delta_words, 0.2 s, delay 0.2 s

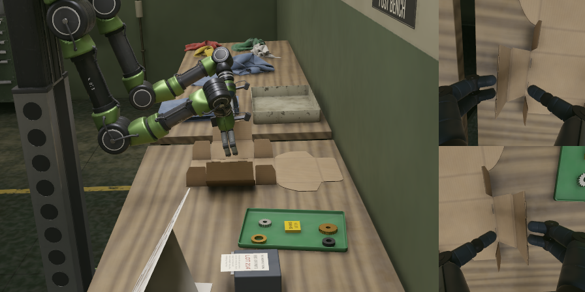R 14 670 1729, 17 98 -1, -4 0 -100, 46, tips 0 -32 130, 12 31 131, -12 31 131. L 29 669 2100, 18 98 -1, -4 0 -100, 46, tips 0 32 130, 12 -31 131, -12 -31 131. Base. Camera 819, -2 35 94, 100 5 0

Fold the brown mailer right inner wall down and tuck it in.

R away 26 tipleft 1 close 6t500505500i500495500m500495500 L left 24 up 1 near 6 tipaway 0 close 6t500495500i500505500m500505500 B500500500
